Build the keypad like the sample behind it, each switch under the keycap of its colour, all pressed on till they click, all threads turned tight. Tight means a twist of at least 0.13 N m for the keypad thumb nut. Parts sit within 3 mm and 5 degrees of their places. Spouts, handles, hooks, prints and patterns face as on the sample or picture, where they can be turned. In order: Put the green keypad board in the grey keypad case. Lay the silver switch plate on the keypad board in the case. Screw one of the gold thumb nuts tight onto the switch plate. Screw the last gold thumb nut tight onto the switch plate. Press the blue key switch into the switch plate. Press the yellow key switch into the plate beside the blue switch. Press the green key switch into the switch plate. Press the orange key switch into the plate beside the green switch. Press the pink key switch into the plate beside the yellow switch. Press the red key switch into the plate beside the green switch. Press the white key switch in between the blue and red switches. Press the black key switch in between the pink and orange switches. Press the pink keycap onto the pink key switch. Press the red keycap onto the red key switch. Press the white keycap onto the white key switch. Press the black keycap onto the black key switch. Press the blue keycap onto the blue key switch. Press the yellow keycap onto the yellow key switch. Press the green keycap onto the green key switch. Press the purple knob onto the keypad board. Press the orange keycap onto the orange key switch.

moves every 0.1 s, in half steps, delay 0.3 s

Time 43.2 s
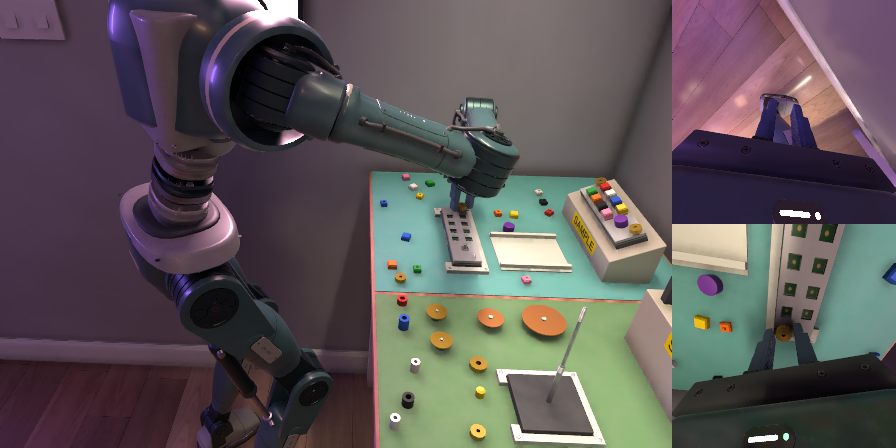C535 R573655487500600499409500459027e556588415 L398764523499600498584502554021e422638517

R500500500500388500500
R500500500500388500500
R500500500500390500500
R500500500500390500500
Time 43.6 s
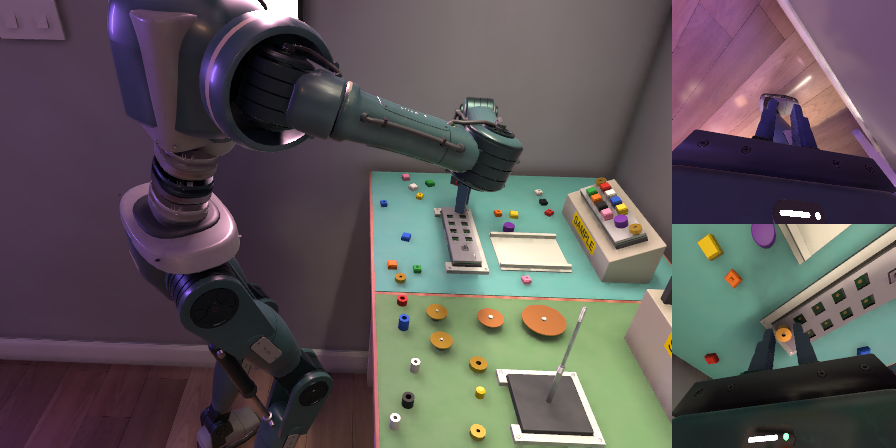C535 R573655487500600499469499405027e557585415 L398764523499600498584502554021e422638517

R500500500500388500500
R500500500500388500500
R500500500500390500500
R500498502500388500500
